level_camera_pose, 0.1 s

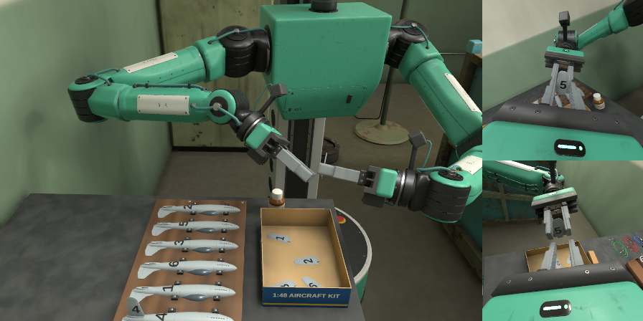R 123 418 655, 72 44 -54, -29 -51 -81, 25. L 157 407 653, -94 -6 34, 26 53 81, 26. Camera 589, 0 51 86, 100 0 0
R531605414572544446471449419025 L539602413406494534526553581026

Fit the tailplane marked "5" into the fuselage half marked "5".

R530603414569552450474452416035 L539602413403505523522548585024
